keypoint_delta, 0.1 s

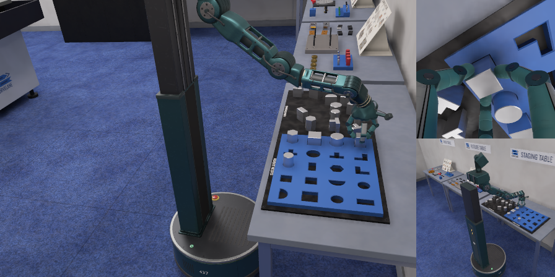R 529 828 1293, 0 100 -1, -97 0 -26, 36, tips 0 -27 152, 19 11 151, -25 15 151. Base. Camera 1708, -5 51 86, 100 10 0

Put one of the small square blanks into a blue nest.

R500502499485500497513500504t500509497i493497497m511491495 B500500500
